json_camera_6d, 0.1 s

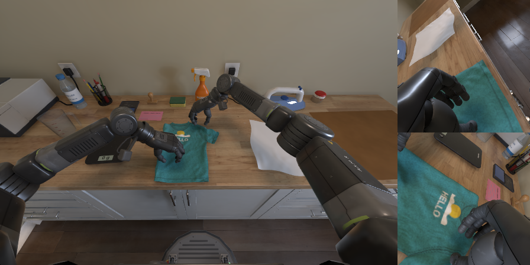R 8 -47 702, 0 68 74, -99 -8 8, 32, tips 15 23 124, 21 71 125, 4 70 125, -12 71 122, -28 73 109. L -107 103 561, 0 67 74, -100 6 -5, 32, tips 15 -23 124, 21 -71 125, 4 -71 125, -13 -72 122, -27 -73 110. Base. Head 0 48. Camera 1480, 0 -67 -74
{"right": {"position": [0.008, -0.047, 0.702], "rotation": [-0.110, 0.733, -0.672, -0.994, -0.080, 0.075], "gripper": 0.032, "thumb": [0.015, 0.023, 0.124], "index": [0.021, 0.071, 0.125], "middle": [0.004, 0.070, 0.125], "ring": [-0.012, 0.071, 0.122], "little": [-0.028, 0.073, 0.109]}, "left": {"position": [-0.107, 0.103, 0.561], "rotation": [0.079, 0.738, -0.670, -0.997, 0.061, -0.051], "gripper": 0.032, "thumb": [0.015, -0.023, 0.124], "index": [0.021, -0.071, 0.125], "middle": [0.004, -0.071, 0.125], "ring": [-0.013, -0.072, 0.122], "little": [-0.027, -0.073, 0.110]}, "base": [0.000, 0.000, 0.000], "head": [-0.001, 0.836]}

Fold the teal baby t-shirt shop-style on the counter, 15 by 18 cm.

{"right": {"position": [-0.009, -0.053, 0.718], "rotation": [-0.103, 0.739, -0.666, -0.995, -0.075, 0.071], "gripper": 0.033, "thumb": [0.015, 0.023, 0.124], "index": [0.021, 0.070, 0.125], "middle": [0.004, 0.070, 0.125], "ring": [-0.012, 0.072, 0.122], "little": [-0.028, 0.073, 0.109]}, "left": {"position": [-0.075, 0.116, 0.558], "rotation": [0.069, 0.742, -0.667, -0.998, 0.051, -0.046], "gripper": 0.033, "thumb": [0.015, -0.023, 0.124], "index": [0.021, -0.071, 0.125], "middle": [0.004, -0.071, 0.125], "ring": [-0.013, -0.072, 0.122], "little": [-0.027, -0.074, 0.109]}, "base": [0.000, 0.000, 0.000], "head": [-0.004, 0.834]}
